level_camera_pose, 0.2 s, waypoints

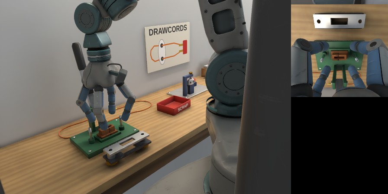R -124 259 555, 0 100 0, -100 0 8, 74, tips 0 -46 157, 46 0 157, 0 46 158, -46 0 157. Camera 1197, -2 35 94, 100 7 0
R469565389500600500400500508074t500500500i500500500m500500500r500500500

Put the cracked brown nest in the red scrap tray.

R466566393500600500400500508073r499500500
